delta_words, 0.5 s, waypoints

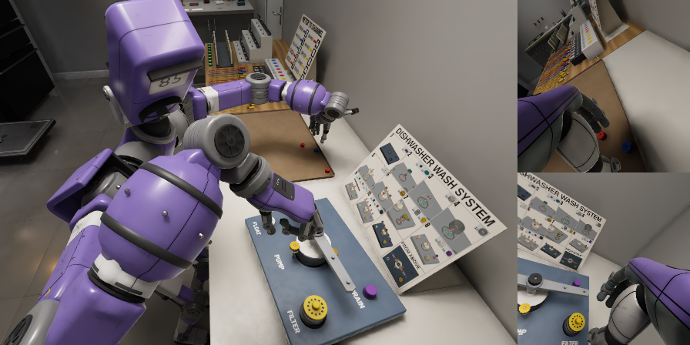R 48 398 292, 0 100 0, 100 0 -10, 39, tips 15 20 125, 24 74 126, 6 74 126, -10 40 66. L 248 634 939, 0 100 0, 28 0 -96, 44, tips 15 -17 124, 23 -76 125, 6 -76 125, -10 -40 66. Base. Camera 730, 0 66 75, 100 1 0

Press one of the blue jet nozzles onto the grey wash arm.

R right 0 open 1t500500500i500500500r500500500 L right 3 down 17 away 16 ccw 7 open 1t500500500i500500500m500500501r500500500 B500500500
